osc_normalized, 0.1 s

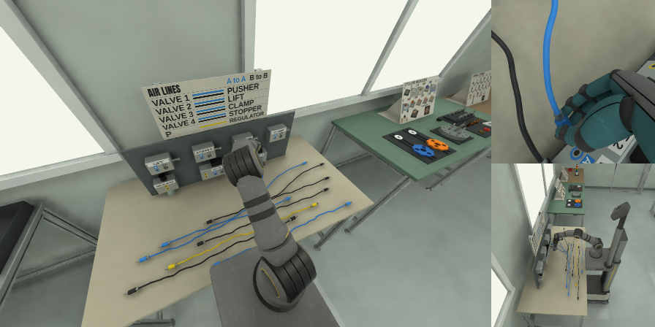R 557 -107 88, 34 -44 -83, 0 88 -47, 9, tips 12 30 104, 19 51 105, 5 51 105. Base. Camera 14 127 760, 64 -28 -72, -40 -92 0

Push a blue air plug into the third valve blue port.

[0.000, 0.000, 0.000, 0.000, 0.000, 0.000, 1.00, 0.000, 0.000, 0.000, 0.000, 0.000, 0.000, 0.000, 0.000, 0.000, 0.000, 0.000, 0.000]
